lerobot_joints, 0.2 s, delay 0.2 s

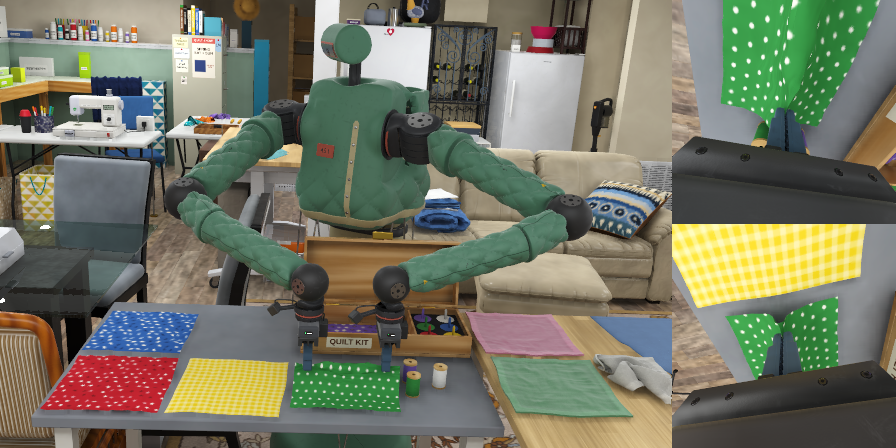R joints 74 4 -96 78 -105 79 -41, 756 226 65, 1 1 -100, -89 -46 -1, 2. L joints 63 65 -85 111 71 -76 -15, 665 390 64, 0 0 -100, -89 -45 0, 2. Torso joints 773. Base. Camera 2055 880 836, -87 -40 -28, -43 90 5
{"right_j1.pos": 73.9, "right_j2.pos": 4.5, "right_j3.pos": -95.6, "right_j4.pos": 78.3, "right_j5.pos": -105.2, "right_j6.pos": 79.3, "right_j7.pos": -41.1, "right_grip.pos": 2, "left_j1.pos": 62.9, "left_j2.pos": 65.1, "left_j3.pos": -84.8, "left_j4.pos": 111.0, "left_j5.pos": 71.5, "left_j6.pos": -75.8, "left_j7.pos": -15.4, "left_grip.pos": 2, "t1.pos": 772.7, "forward.pos": 0.0, "left.pos": 0.0, "turn_left.pos": 0.0}

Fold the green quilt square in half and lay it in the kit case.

{"right_j1.pos": 76.6, "right_j2.pos": 5.1, "right_j3.pos": -93.8, "right_j4.pos": 80.5, "right_j5.pos": -102.7, "right_j6.pos": 82.3, "right_j7.pos": -40.5, "right_grip.pos": 1, "left_j1.pos": 66.3, "left_j2.pos": 66.4, "left_j3.pos": -83.8, "left_j4.pos": 113.4, "left_j5.pos": 74.5, "left_j6.pos": -79.3, "left_j7.pos": -15.3, "left_grip.pos": 1, "t1.pos": 773.9, "forward.pos": 0.0, "left.pos": -0.1, "turn_left.pos": 0.0}
